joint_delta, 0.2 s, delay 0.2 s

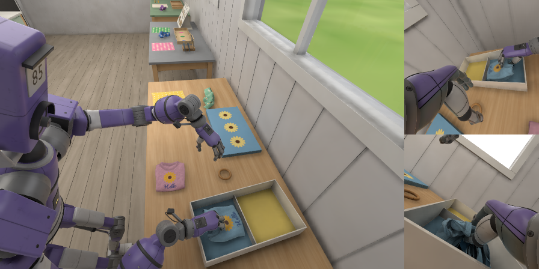R joints 44 29 -34 105 -15 -43 50, 607 -128 64, 59 6 -80, 80 9 59, 4, tips 17 32 126, 22 51 126, 9 51 127, -13 48 122. L joints 90 29 -40 88 63 -85 -3, 602 99 223, 0 0 -100, -72 69 0, 66, tips 15 -6 124, 21 -87 126, 4 -87 125, -12 -88 122. Torso joints 421. Base. Camera 458 -400 841, 16 70 -70, 98 -19 4

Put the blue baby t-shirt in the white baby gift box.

R489499503503490504504496t502537484i496480490m496487493r500499499 L500500500500500500500501t500500500i500500500m500500500r500501500 B500500500
